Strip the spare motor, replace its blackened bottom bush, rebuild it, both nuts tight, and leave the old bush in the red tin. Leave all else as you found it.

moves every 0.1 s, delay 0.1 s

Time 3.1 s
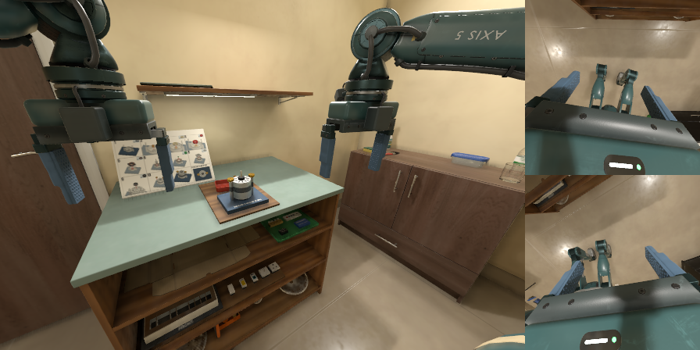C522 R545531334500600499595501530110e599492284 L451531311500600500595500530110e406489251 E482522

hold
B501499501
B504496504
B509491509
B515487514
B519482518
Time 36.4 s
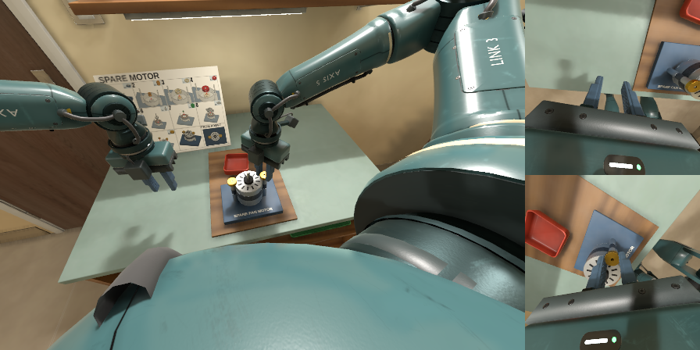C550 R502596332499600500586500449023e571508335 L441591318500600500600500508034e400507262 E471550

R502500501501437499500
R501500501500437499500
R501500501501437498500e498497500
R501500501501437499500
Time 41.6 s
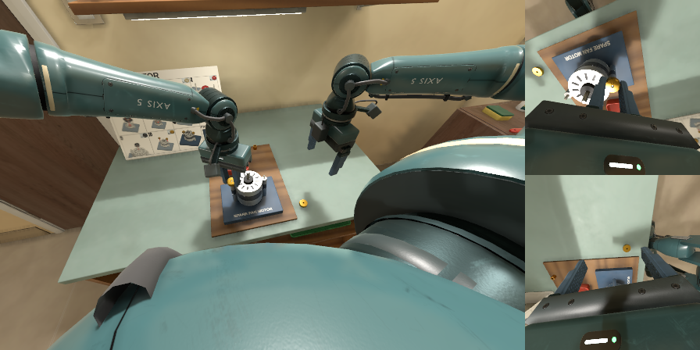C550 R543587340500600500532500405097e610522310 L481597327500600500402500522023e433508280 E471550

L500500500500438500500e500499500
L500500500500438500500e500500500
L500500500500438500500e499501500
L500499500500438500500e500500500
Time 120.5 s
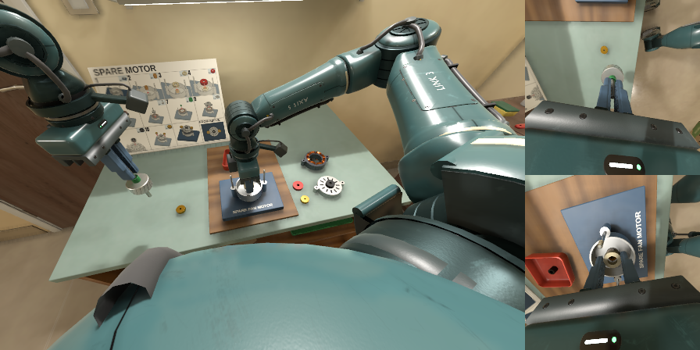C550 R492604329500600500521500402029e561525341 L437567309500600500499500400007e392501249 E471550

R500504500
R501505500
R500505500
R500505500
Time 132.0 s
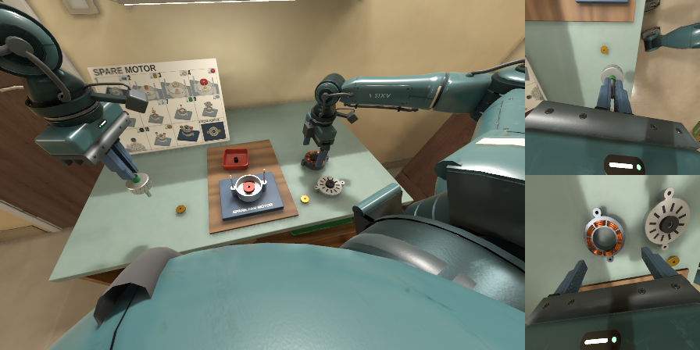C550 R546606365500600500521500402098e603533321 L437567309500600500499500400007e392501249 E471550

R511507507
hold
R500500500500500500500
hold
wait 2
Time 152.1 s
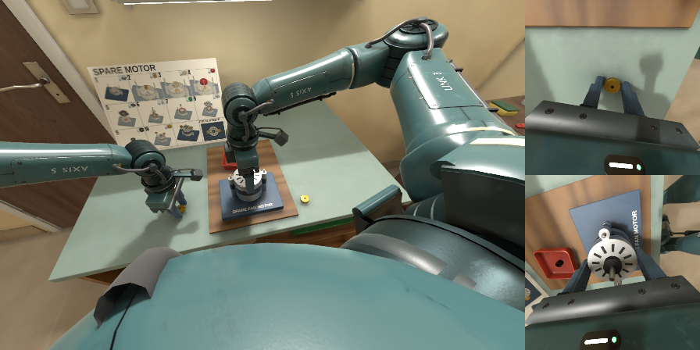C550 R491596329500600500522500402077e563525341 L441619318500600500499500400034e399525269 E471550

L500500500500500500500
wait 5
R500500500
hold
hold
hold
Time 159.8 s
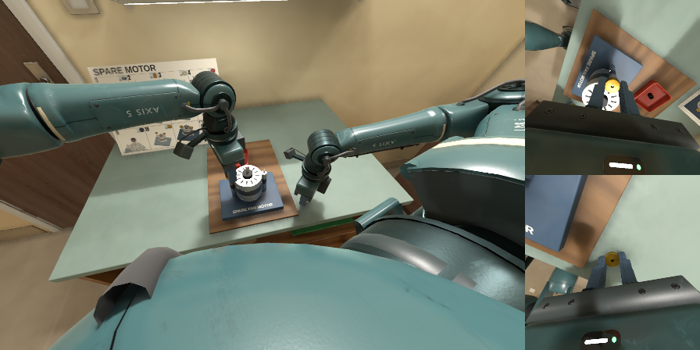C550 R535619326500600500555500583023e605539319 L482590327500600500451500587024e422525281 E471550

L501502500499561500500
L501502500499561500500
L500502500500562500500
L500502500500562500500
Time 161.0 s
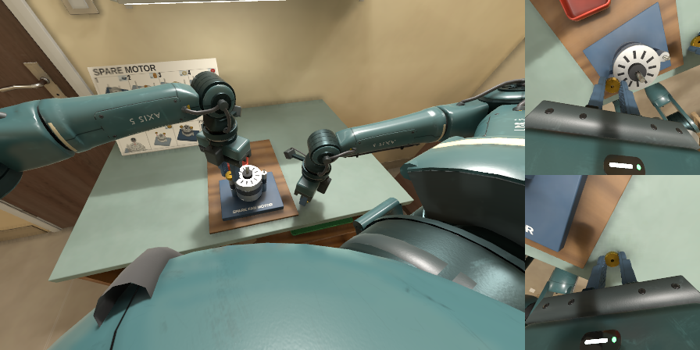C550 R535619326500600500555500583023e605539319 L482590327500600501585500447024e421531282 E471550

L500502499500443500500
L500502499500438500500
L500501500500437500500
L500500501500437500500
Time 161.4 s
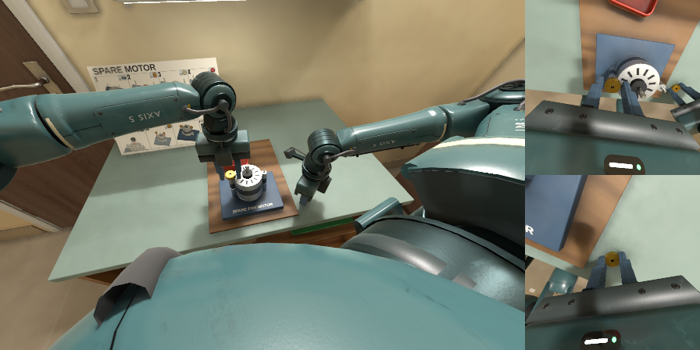C550 R535618326500600500555500583023e605539319 L482590327500600500599500511032e421529282 E471550

L500500500500438500500
L500500500500438500500
L500500500501438500500
L500500500501438500500e501490499
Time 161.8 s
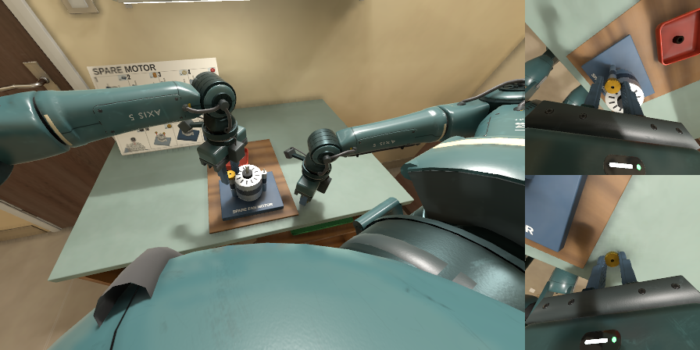C550 R535618326500600500555500583023e605539319 L482590327500600500553500585032e421528282 E471550

L500500500500438500500
L500499500500439500500
L500500500500438500500
L501500500501438500500
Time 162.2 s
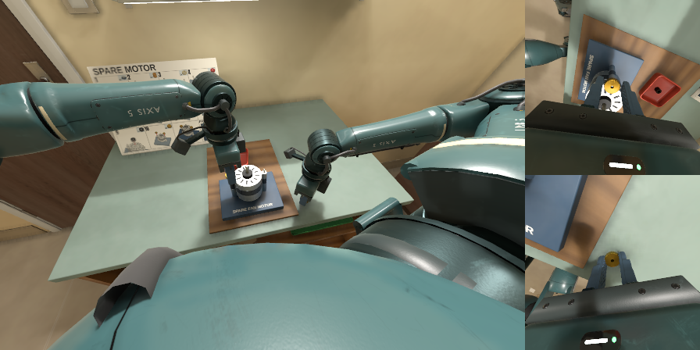C550 R535618326500600500555500583023e605539319 L482590327500600500458500591032e422524282 E471550

L500500500501438500500
L500500500500438500500
L500500500500438500500
L500500500500438500500
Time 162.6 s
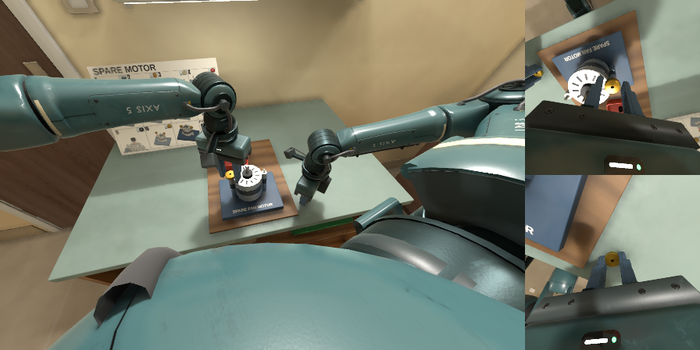C550 R535618326500600500555500583023e605539319 L482591327500600500406500534032e423522281 E471550

L500499500501438500500
L500499500501438500500
L500500500500438500500
L500500500500438499500e505488499
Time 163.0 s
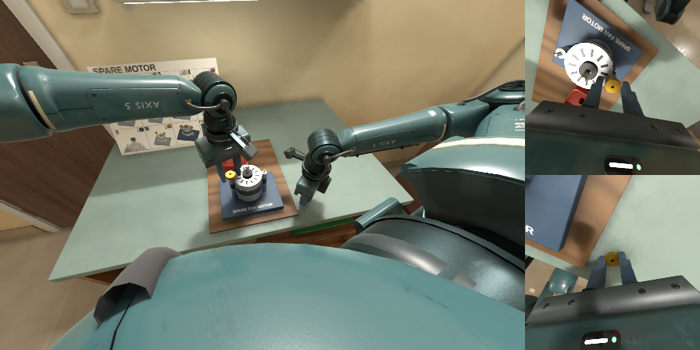C550 R535618326500600500555500583023e605539319 L482590327500600500414500448032e424519281 E471550

L500500500500438500500
L501499500500438500500
L501500500500438500500
L500500500500446500485
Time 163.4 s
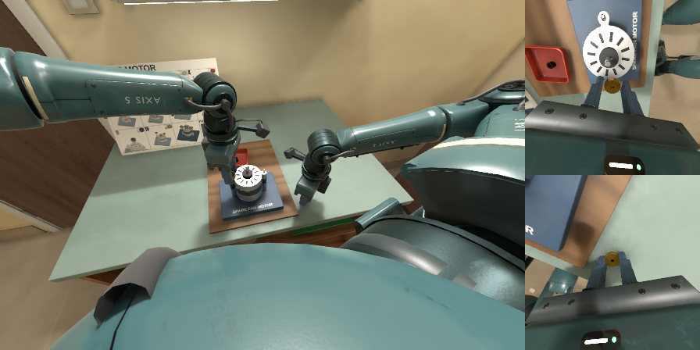C550 R535618326500600500555500583023e605539319 L482591327500600500498500400032e426514280 E471550

L500500500500488500500
L500500500500533500500
L500500500500557500500
L499501500500562500500
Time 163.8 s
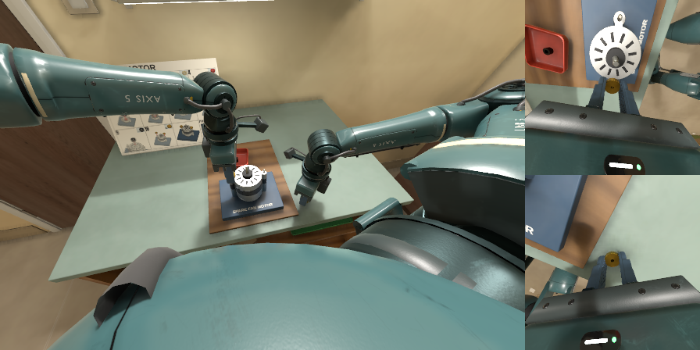C550 R535618326500600500555500583023e605539319 L482591327500600500497500400023e427513280 E471550

L499501500500562500492
L499501500500562500500
L500501501500562500500
L500501501500562500500
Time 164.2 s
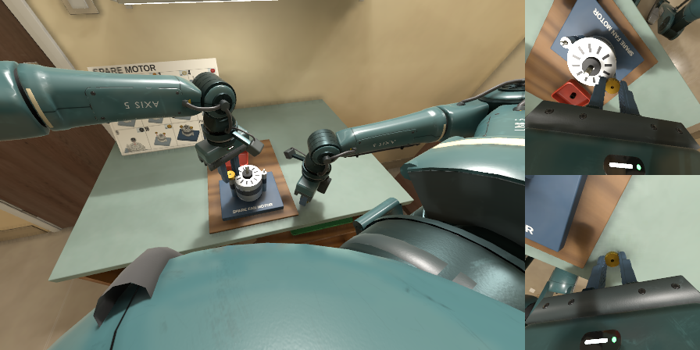C550 R535618326500600500555500583023e605539319 L482591327500600500420500440023e424518281 E471550

L500501501500562500500
L500501501500562501500
L500501501500561501500
L500501501500561500500
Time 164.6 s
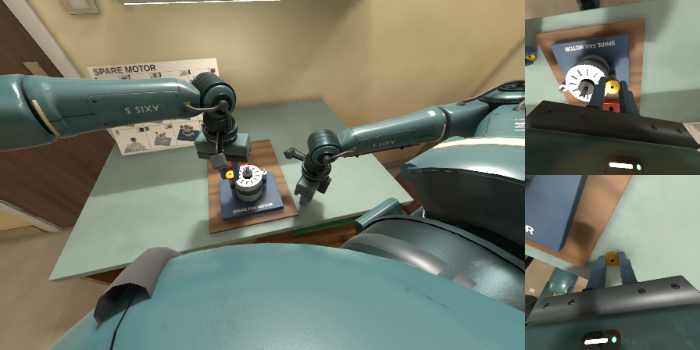C550 R535618326500600500555500583023e605539319 L482591327500600500403500524023e423522281 E471550

L500501501500562500500
L501501501500562500500
L501501501500562500500
L501501501500562500500
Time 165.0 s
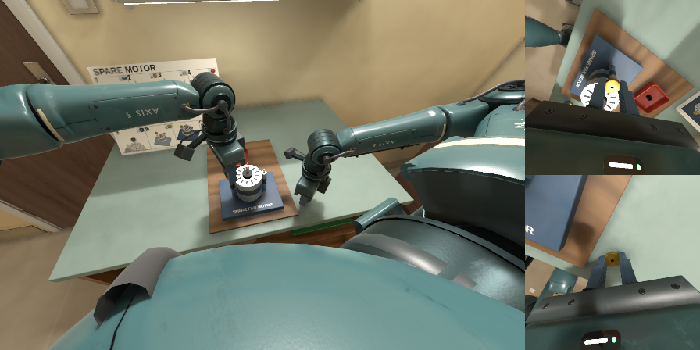C550 R535618326500600500555500583023e605539319 L482591327500600500458500591023e422525281 E471550

L501502500500562501500
L501502500500562501500
L501502500499562500500
L501502499499562500500
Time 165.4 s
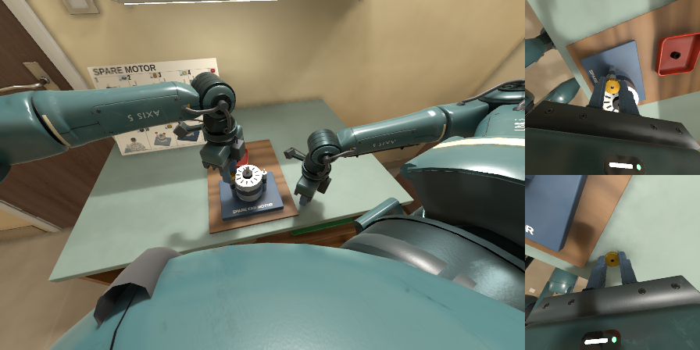C550 R535618326500600500555500583023e605539319 L481591327500600501544499590023e421528282 E471550

L501502499499562500500
L501502499499562500500
L501502499499562501500
L500502499499562501500
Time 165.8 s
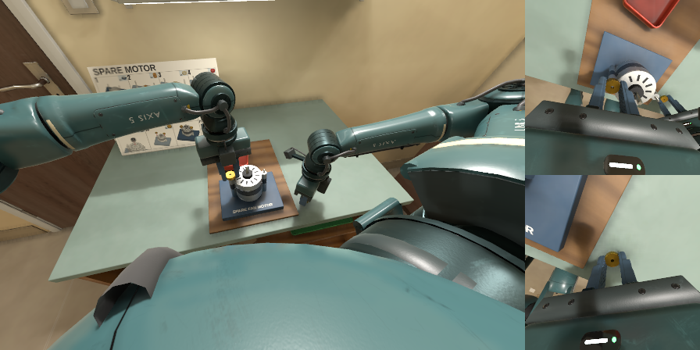C550 R535618326500600500555500583023e605539319 L482591327501600501597499522023e421530282 E471550

L500502499499562501500
L500502499499558500500
L500502499499538501500
hold
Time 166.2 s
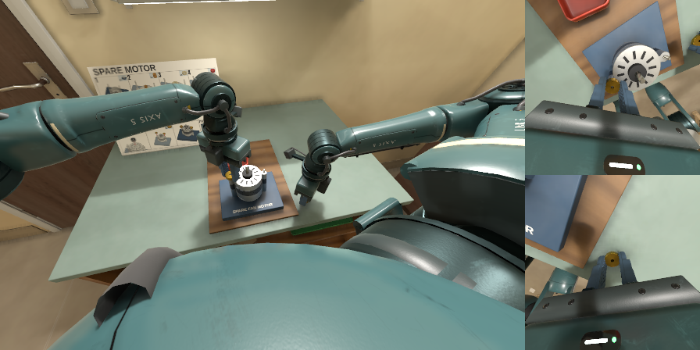C550 R535618326500600500555500583023e605539319 L482591327501600500582500442023e421531282 E471550

L499502499500503500500
hold
hold
L500500500500500500500
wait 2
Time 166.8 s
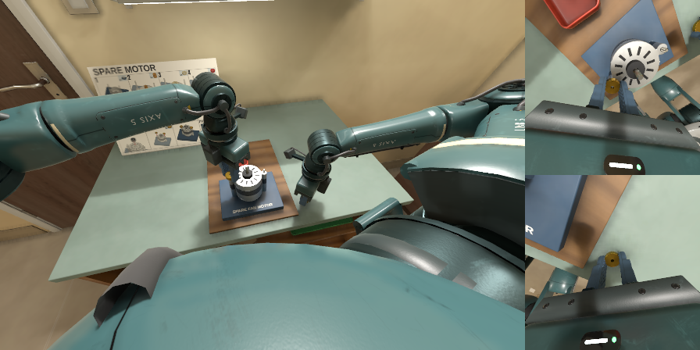C550 R535618326500600500555500583023e605539319 L482591327501600500578500437023e421532282 E471550

hold
L499501499500474500510
L499502499500449500509
L500502499500439500500
L500500500500438500500
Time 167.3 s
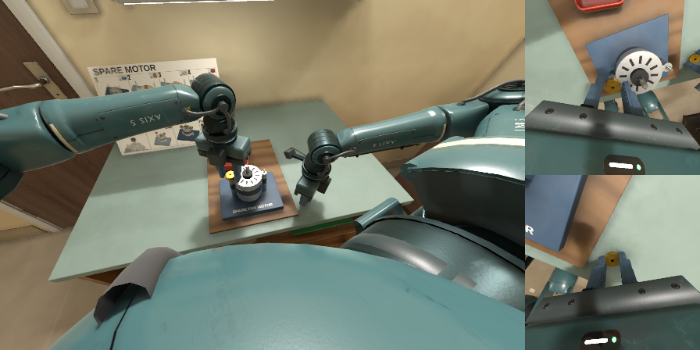C550 R535618326500600500555500583023e605539319 L482591327500600500598500478032e421531282 E471550

L500500500500438500500
L500500500500438500500
L501500500500438500500
L501500500500438500500
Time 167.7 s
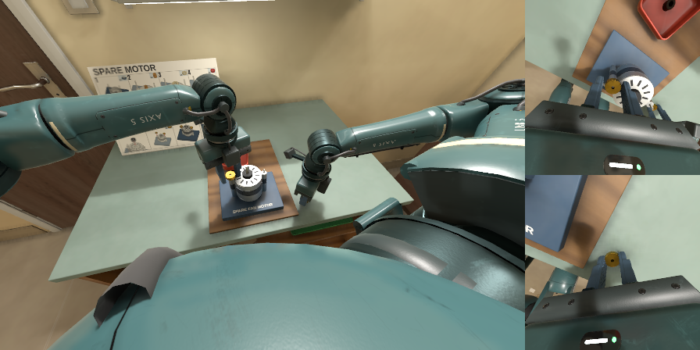C550 R535618326500600500555500583023e605539319 L482591327500600500585500553032e421530282 E471550

L500500500501438500500
L500500500501438500500
L500500500500438500500e502492500
L500500500500438500500
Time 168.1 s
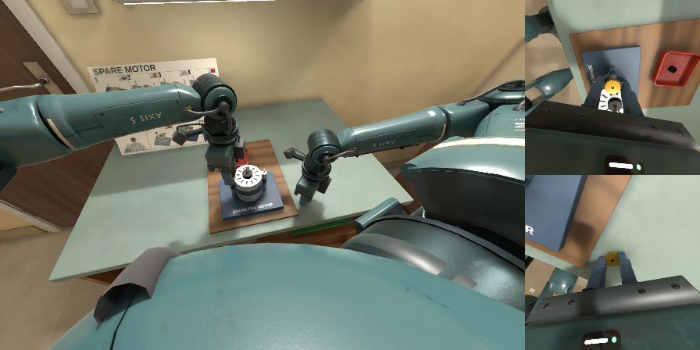C550 R535618326500600500555500583023e605539319 L482591327500600500500500600032e421529282 E471550

L500500500501438500500
L500500500501438500500
L500500500500438500500
L500500500500439500500
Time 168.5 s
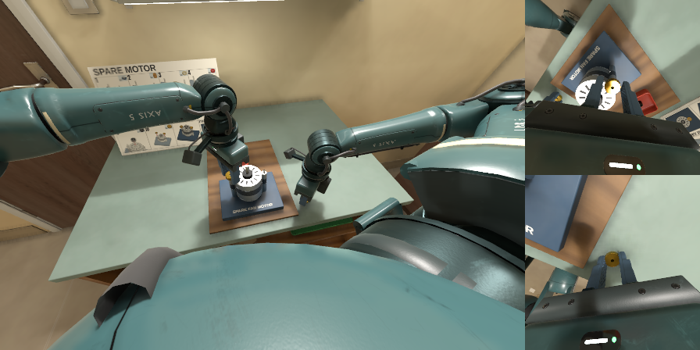C550 R535619326500600500555500583023e605539319 L482591327500600500422500563032e422526282 E471550

L500500500500438500500
L500500500501438500500
L500500500501438500500
L500500500500439500500
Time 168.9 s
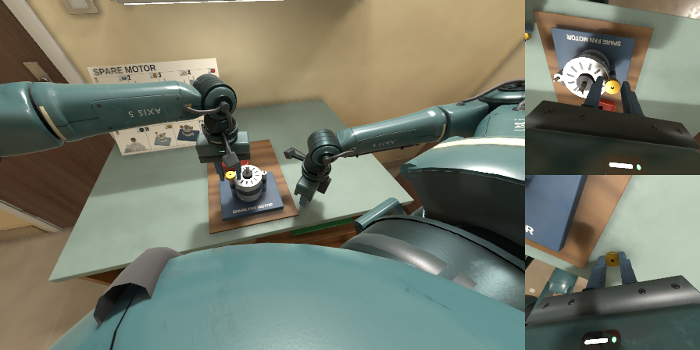C550 R535619326500600500555500583023e605539319 L482591327500600500402500479032e422524282 E471550

L500500500500438500500
L501500500500438500500
L500500500500439500500
L500499500500439500500e505488499
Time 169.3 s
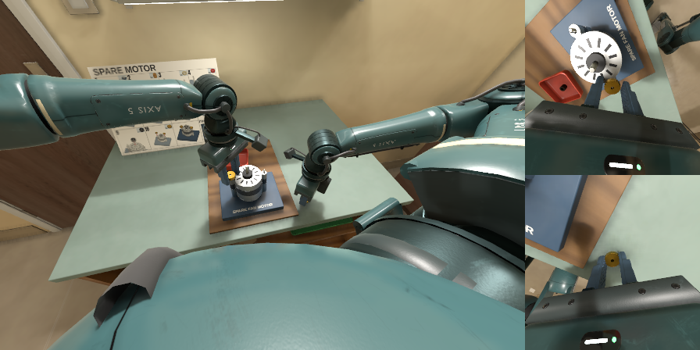C550 R535619326500600500555500583023e605539319 L482591327500600500455500411032e423521281 E471550

L500500500501438500500
L501500500501446500485
L500500500500488500500
L499500500499533500500
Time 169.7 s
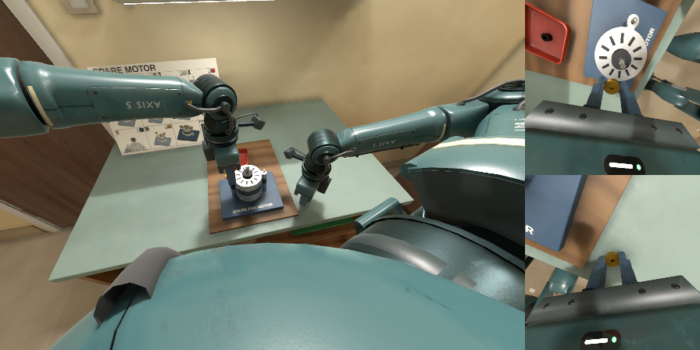C550 R535618326500600500555500583023e605539319 L482591327500600500530500405025e425517281 E471550

L500500500499557500500
L500500500500561500500
L500500500500562500491
L500500500500562500500
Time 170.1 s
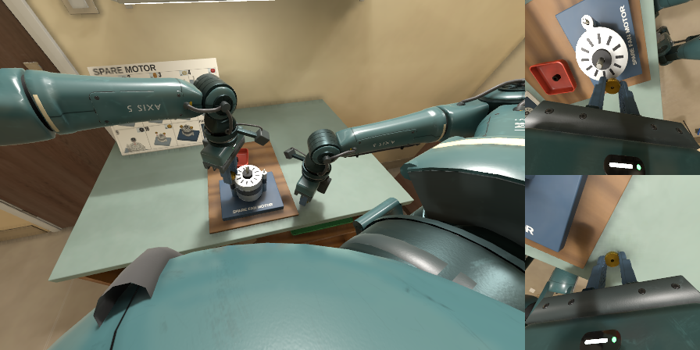C550 R535618326500600500555500583023e605539319 L482591327500600500454500411023e424520281 E471550

L500501500500562500500
L500501500499562500500
L500501500499562500500
L500501500499561500500
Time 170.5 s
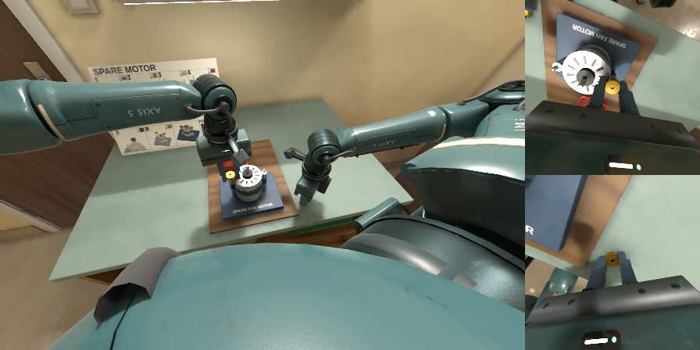C550 R535618326500600500555500583023e605539319 L482591327500600500405500470023e422523282 E471550

L500501500500562500500
L500501500500562500500
L500501500500562500500
L500501500499562500500
